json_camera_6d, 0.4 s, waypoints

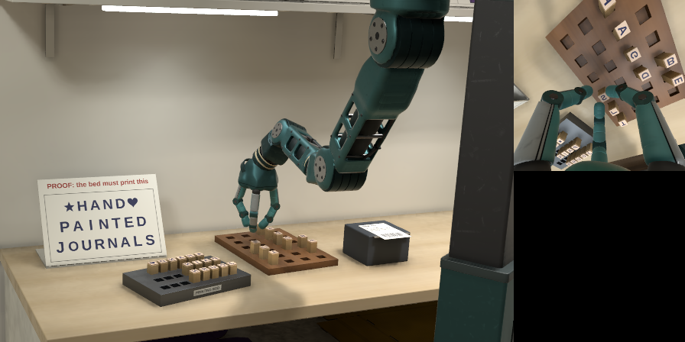R -6 125 2034, -9 95 28, 81 24 -53, 24, tips 0 -21 152, 18 10 152, -17 10 152. Base. Camera 649, 5 -97 -22
{"arm": {"position": [-0.006, 0.125, 2.034], "rotation": [0.575, -0.183, 0.798, 0.813, 0.236, -0.532], "gripper": 0.024, "thumb": [0.000, -0.021, 0.152], "index": [0.018, 0.010, 0.152], "middle": [-0.017, 0.010, 0.152]}, "base": [0.000, 0.000, 0.000]}

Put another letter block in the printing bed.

{"arm": {"position": [0.036, 0.113, 2.126], "rotation": [0.872, -0.075, 0.485, 0.480, 0.329, -0.813], "gripper": 0.025, "thumb": [0.000, -0.021, 0.153], "index": [0.018, 0.011, 0.153], "middle": [-0.018, 0.011, 0.153]}, "base": [0.000, 0.000, 0.000]}
